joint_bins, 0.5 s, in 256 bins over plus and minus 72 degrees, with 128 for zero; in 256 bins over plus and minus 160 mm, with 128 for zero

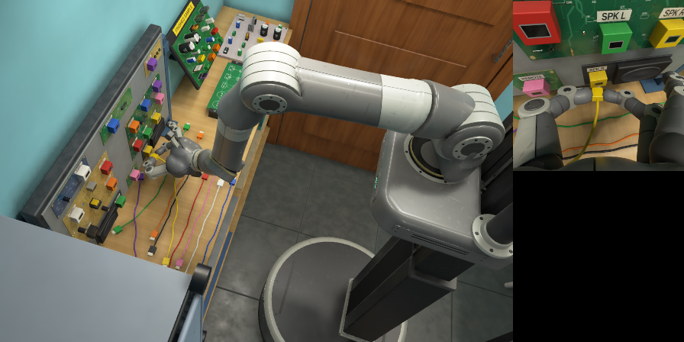R joints -18 75 -12 102 34 -57 117, 742 10 904, 83 -16 -54, -19 -98 0, 14, tips 0 -21 158, 30 107 170, 0 16 161, -30 107 170. Torso joints 982. Base. Camera 342 651 1946, 8 -56 -83, -95 -31 11

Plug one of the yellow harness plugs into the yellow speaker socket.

129 147 130 119 151 76 145 0 128 129 127 128 125 130 128 127 127 128 125 130 128 128 128 128
